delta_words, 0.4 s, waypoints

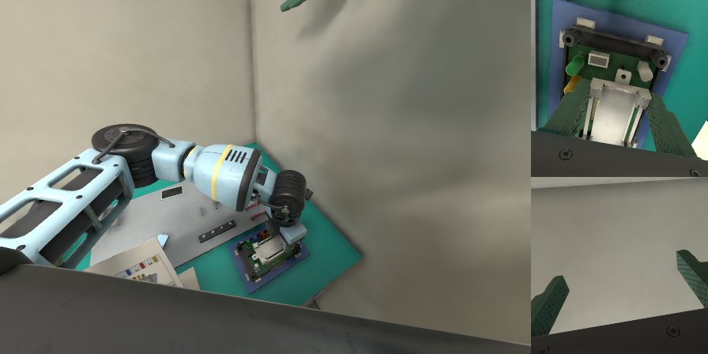R 26 -44 505, -45 33 83, 30 93 -21, 110. L 47 488 230, 0 100 0, 51 0 -86, 57. Base. Camera 1417, 0 71 70, 100 0 0

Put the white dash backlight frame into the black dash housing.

R left 1 tipaway 0 L down 8 tipaway 0 close 10 B500500500
